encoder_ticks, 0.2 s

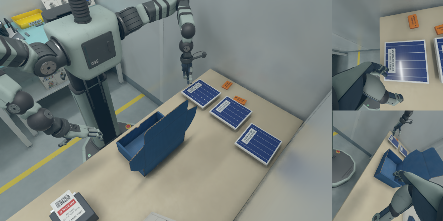R joints 169 43 -14 134 9 -22 -99, 336 -273 1000, -4 -14 -99, 35 93 -14, 81, tips 13 -31 89, 18 110 89, 3 111 91, -11 111 88. L joints 128 83 44 131 75 9 92, 362 349 921, 55 -41 -73, 49 -55 68, 63, tips 13 -4 105, 20 -84 106, 5 -75 105, -9 -34 56. Torso joints 773. Base. Camera 864 -376 1710, -44 47 -76, 72 69 2
3975,2539,1886,3578,2152,1796,919,81,13,-31,89,18,110,89,3,111,91,-11,111,88,3502,2995,2547,3538,2900,2148,3097,63,13,-4,105,20,-84,106,5,-75,105,-9,-34,56,773,0,0,2048

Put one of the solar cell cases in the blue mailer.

3974,2538,1886,3578,2152,1796,920,81,13,-31,89,18,110,89,3,110,91,-11,111,88,3525,3100,2551,3555,2942,2179,3210,59,13,-8,105,19,-88,106,5,-70,105,-9,-34,55,773,0,0,2048
